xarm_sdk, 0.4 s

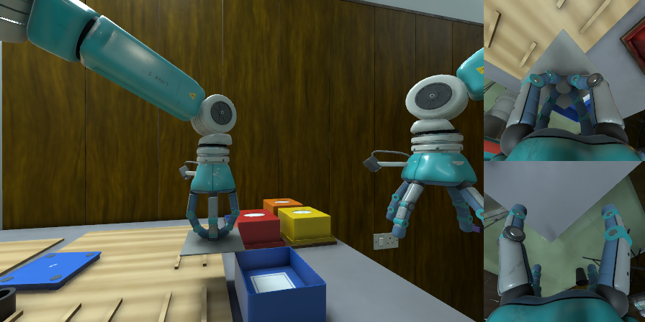R 480 -322 131, 0 1 -100, 20 -98 -1, 126, tips 0 -73 123, 72 0 123, 0 72 124, -73 0 123. L 516 53 112, -1 -1 -100, 99 13 -1, 18, tips 0 15 122, 16 0 123, 0 -16 123, -15 0 123. Base. Head 0 0. Camera 168 0 244, 100 0 0, 0 -100 0
right.set_servo_cartesian([480.0, -322.4, 130.8, -179.5, -0.3, 11.4])
right.set_gripper_position(850)
right.move_thumb(0.0, -72.7, 123.2)
right.move_index(72.5, 0.0, 123.2)
right.move_middle(0.0, 72.1, 123.5)
right.move_ring(-72.5, 0.0, 123.2)
left.set_servo_cartesian([515.7, 53.1, 112.2, -179.7, 0.4, 97.5])
left.set_gripper_position(120)
left.move_thumb(0.0, 15.0, 122.1)
left.move_index(15.9, 0.0, 122.6)
left.move_middle(0.0, -16.1, 122.7)
left.move_ring(-15.1, 0.0, 122.7)
base.move(0.0, 0.0, 0.0)
head.move(0.1, 0.1)

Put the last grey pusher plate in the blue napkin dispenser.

right.set_servo_cartesian([480.1, -322.4, 130.8, -179.5, -0.3, 11.4])
right.move_thumb(0.0, -72.1, 123.7)
right.move_index(72.1, 0.0, 123.0)
right.move_middle(0.0, 72.0, 123.5)
right.move_ring(-72.1, 0.0, 123.2)
left.set_servo_cartesian([480.0, -37.1, 122.3, -179.6, 0.7, 99.8])
left.set_gripper_position(20)
left.move_thumb(0.0, -2.1, 111.7)
left.move_index(-11.5, 0.0, 104.3)
left.move_middle(0.0, 11.4, 104.3)
left.move_ring(12.3, 0.0, 104.6)
